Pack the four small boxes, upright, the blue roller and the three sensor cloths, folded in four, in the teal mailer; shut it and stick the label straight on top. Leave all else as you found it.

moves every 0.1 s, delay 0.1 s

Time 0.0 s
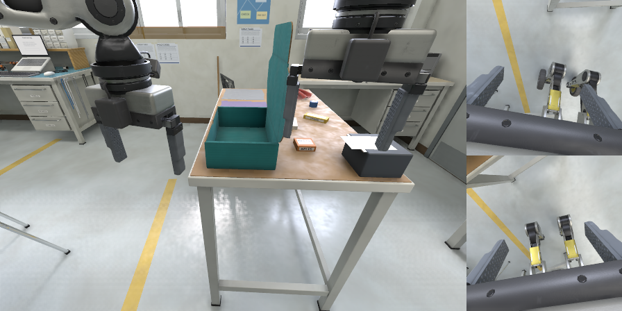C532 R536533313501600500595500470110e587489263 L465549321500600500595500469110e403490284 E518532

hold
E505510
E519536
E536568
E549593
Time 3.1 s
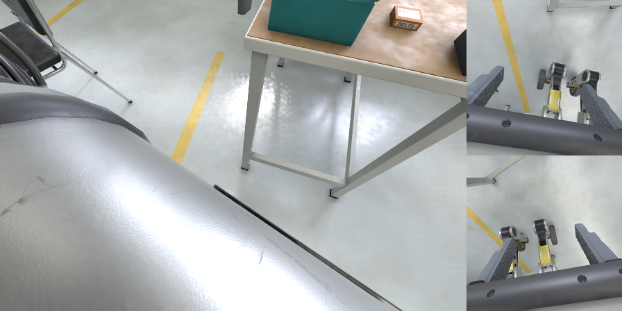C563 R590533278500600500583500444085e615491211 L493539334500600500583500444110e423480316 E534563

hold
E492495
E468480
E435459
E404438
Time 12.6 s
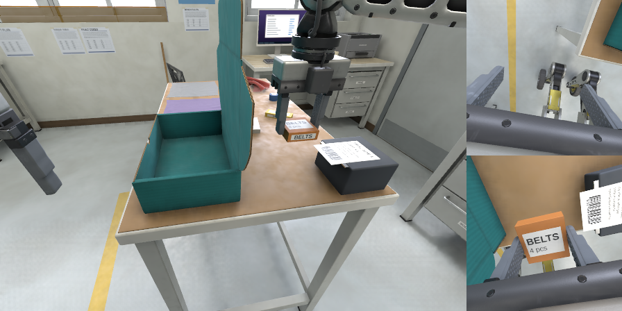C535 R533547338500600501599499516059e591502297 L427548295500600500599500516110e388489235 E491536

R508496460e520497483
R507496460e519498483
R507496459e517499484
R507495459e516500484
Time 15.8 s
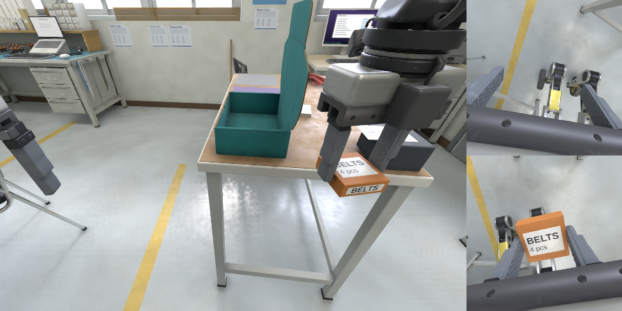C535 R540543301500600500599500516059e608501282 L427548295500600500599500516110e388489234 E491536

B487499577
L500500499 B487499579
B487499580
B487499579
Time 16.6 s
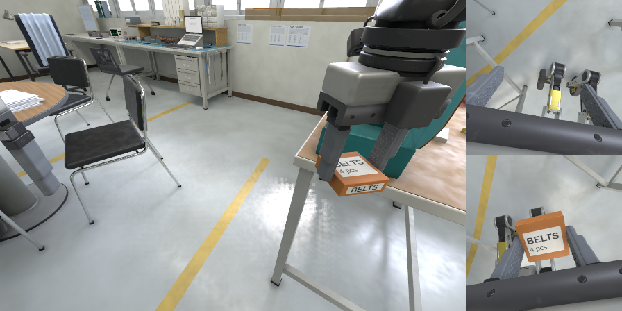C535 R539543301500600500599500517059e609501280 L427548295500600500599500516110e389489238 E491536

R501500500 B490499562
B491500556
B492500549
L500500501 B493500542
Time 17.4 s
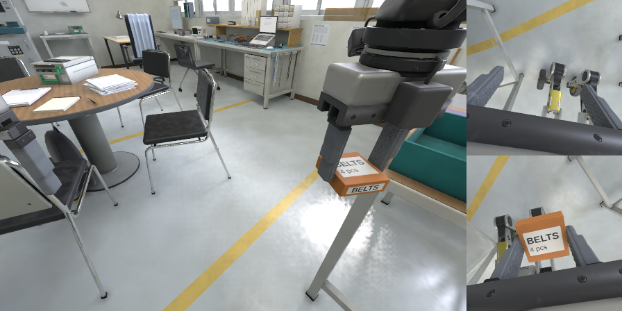C535 R540543301500600500599500517059e608501282 L427548295500600500599500516110e388489235 E491536

B504500504
B512500508
L500500501 B522500515
B532500522
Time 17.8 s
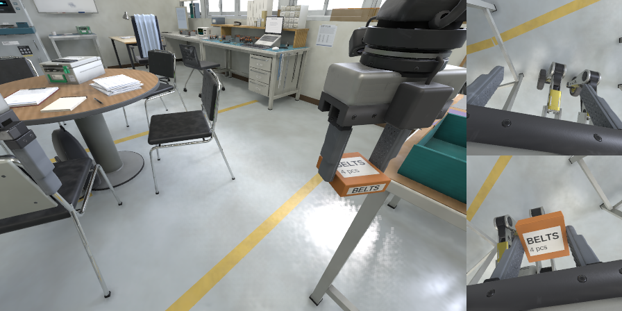C535 R540543301500600500599500516059e609501280 L427548295500600500599500516110e389489234 E491536

B541501527
B548502532
L499501500 B554502536
B560502540
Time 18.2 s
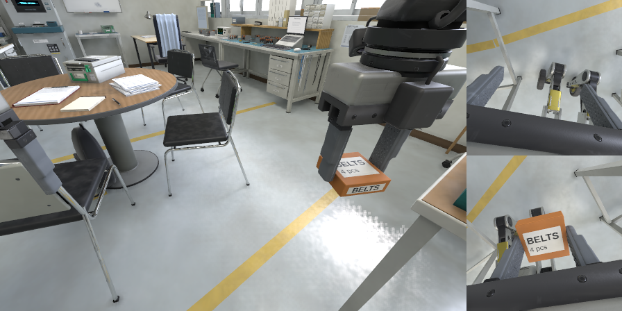C535 R540543301500600500599500516059e609501277 L427548295500600500599500516110e389489233 E491536

B564502543
B566503544
R499500500 B566503545
B566503545
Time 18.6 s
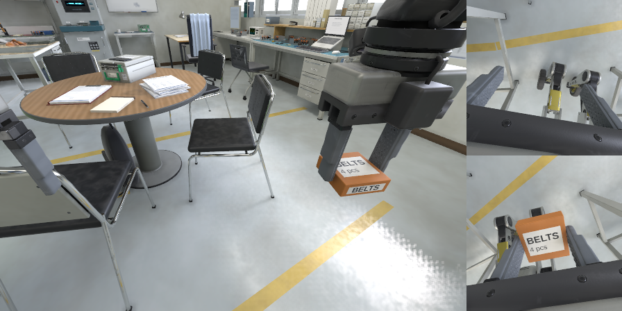C535 R540543301500600500599500516059e608501282 L427548295500600500599500516110e388489234 E491536

B564503544
B561502541
B557502538
B551502534
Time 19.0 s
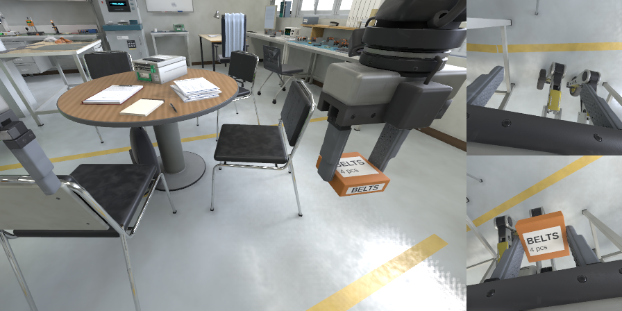C535 R540543301500600500599500516059e609501277 L427548295500600500599500516110e389489233 E491536

B544501530
B536501525
R501500499 B528500519
L501499500 B518500512
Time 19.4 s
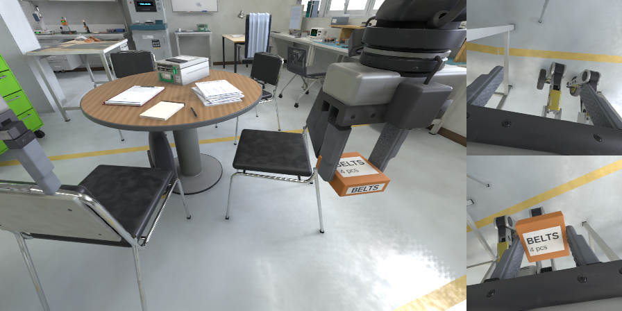C535 R540543301500600500599500516059e609501279 L427548295500600500599500516110e389489234 E491536

L501499500 B508500505
B503500499
B503500493
B505500486
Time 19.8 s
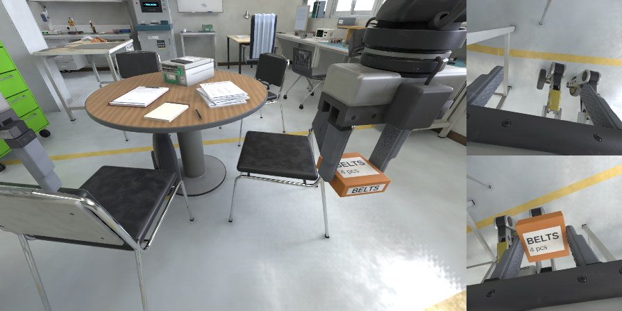C535 R540543301500600500599500516059e608501282 L427548296500600500599500516110e389489234 E491536

B509500479
R501500500 B512500473
B515499467
L501500500 B517499460
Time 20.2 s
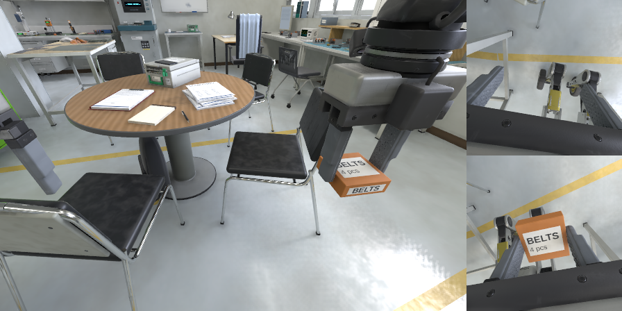C535 R540543301500600500599500516059e608501282 L427548296500600500599500516110e388489232 E491536

B519499455
B521499450
L500500501 B523499444
B525499439
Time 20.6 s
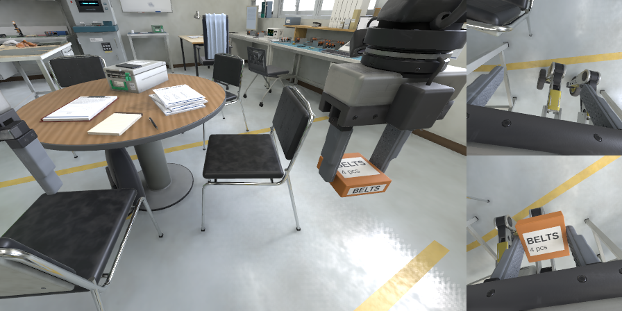C535 R540543301500600500599500516059e608501282 L427548296500600500599500516110e389488235 E491536

B527499435
B528498431
R501500500 B530498428
B531498425
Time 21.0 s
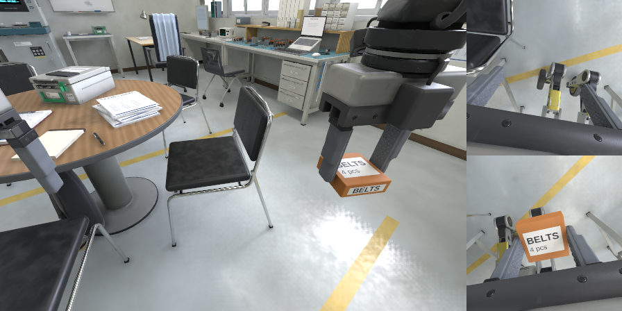C535 R540543301500600500599500516059e607501283 L427548296500600500599500516110e389488230 E491536

B532498422
B533497420
L501500500 B534497419
B534497418
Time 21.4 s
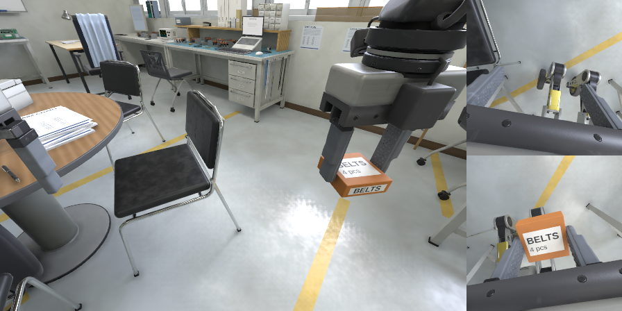C535 R540543301500600500599500516059e607501283 L427548296500600500599500516110e389488230 E491536

B534498417
B534498417
B534497418
B534497419
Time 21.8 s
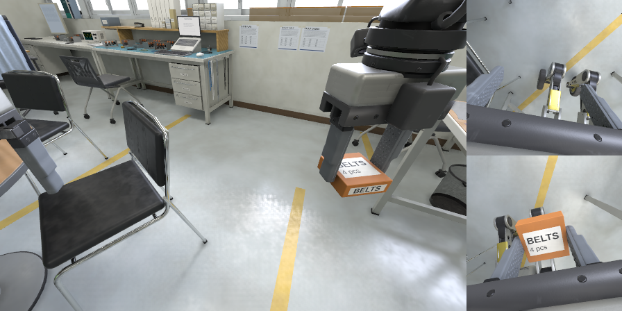C535 R540543301500600500599500516059e607501283 L428548296500600500599500516110e389488230 E491536

B533498421
B532498423
B530498426
B529498429
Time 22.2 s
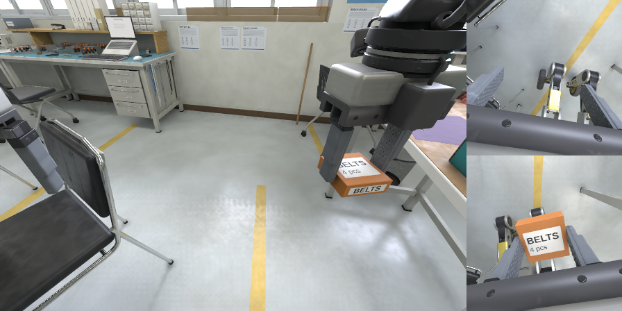C535 R540543301500600500599500516059e607501283 L428548296500600500599500516110e389488230 E491536

B528498433
B526498437
B524499442
B522499447
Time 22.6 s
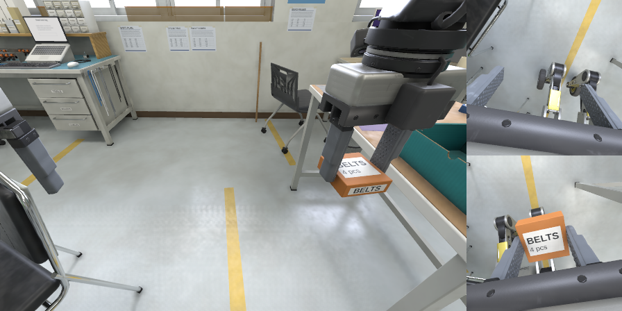C535 R540543301500600500599500516059e609501281 L427548296500600500599500516110e389488235 E491536

L499500499 B520499452
B518499457
B515500463
R499500500 B512500469
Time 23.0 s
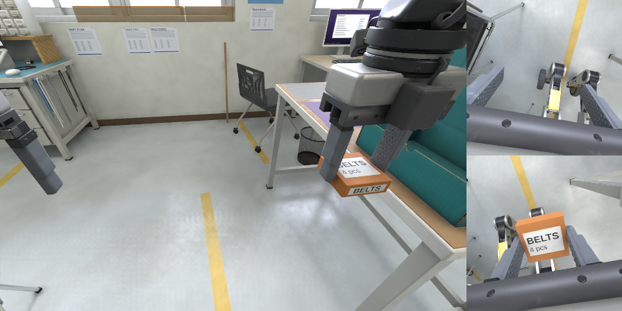C535 R540543301500600500599500516059e608501282 L427548296500600500599500516110e389488235 E491536

B510500476
B508500482
L499500500 B505500489
R499499500
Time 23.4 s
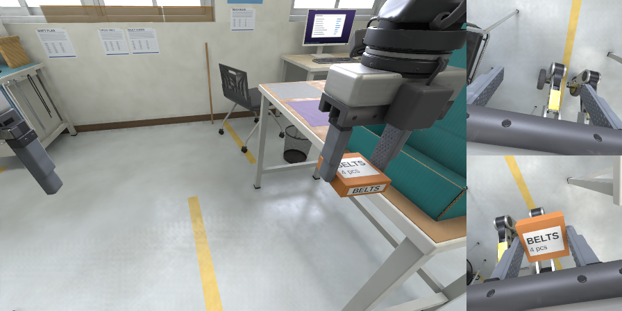C535 R540543301500600500599500516059e608501282 L427548296500600500599500516110e389488234 E491536

B504500499
B510500500
B518500500
B526500500
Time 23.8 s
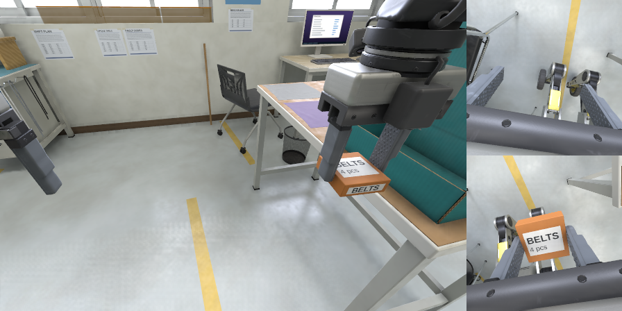C535 R540543301500600500599500516059e608501282 L427548296500600500599500516110e388489235 E491536

B533500499
B540500499
B546500500
B552500500
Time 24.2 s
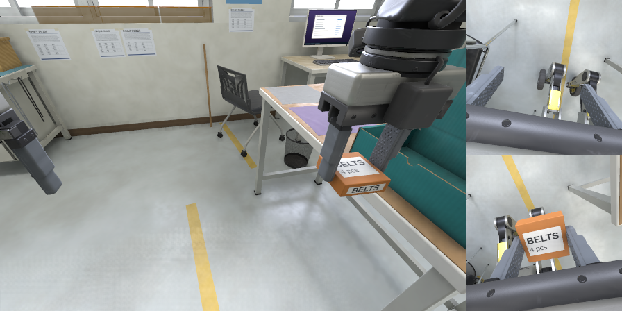C535 R540543301500600500599500516059e608501282 L427548296500600500599500516110e388489235 E491536

B557500500
B561500499
B564500499
B566500499
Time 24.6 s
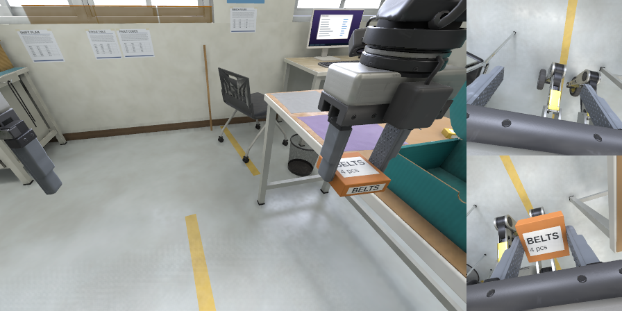C535 R540543301500600500599500516059e609501278 L427548296500600500599500516110e389489231 E491536

B568500500
B569500500
B570500499
B569500499
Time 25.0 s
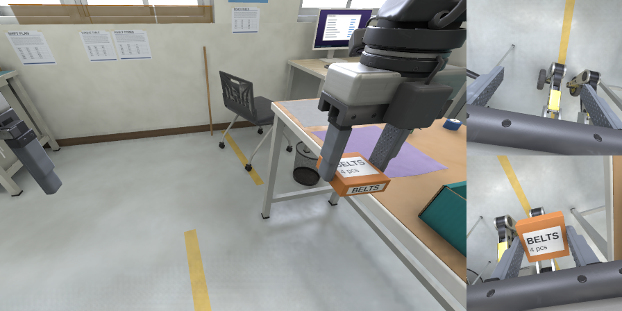C535 R540543301500600500599500516059e609501278 L427548296500600500599500516110e389489231 E491536

B567500500
B564500500
B561500499
B557500499
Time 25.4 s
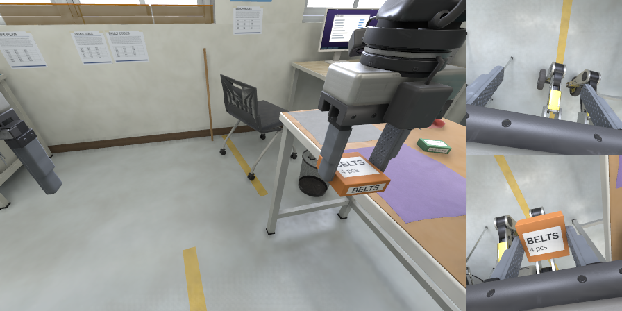C535 R540543301500600500599500516059e609501279 L427548296500600500599500516110e389489231 E491536

B552500500
B547500500
B540500500
B533500500
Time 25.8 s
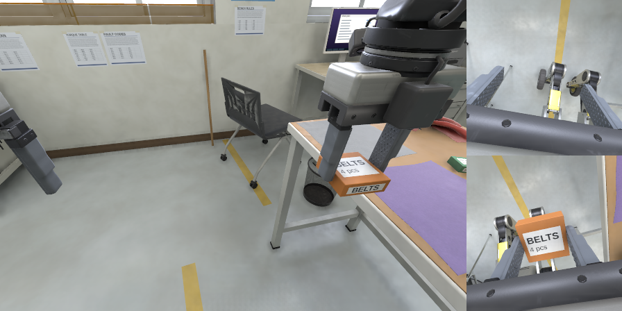C535 R540543301500600500599500516059e608501280 L427548296500600500599500516110e389488232 E491536

B527500500
B520500499
B511500499
B504500499
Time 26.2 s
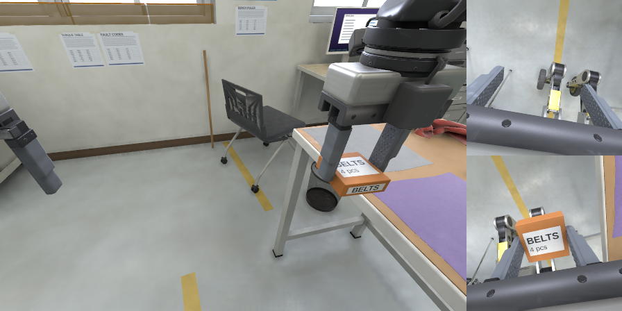C536 R540543301500600500599500516059e608501281 L427548295500600500599500516110e389488234 E491536

B501500497
B502500491
B505500483
B507500476
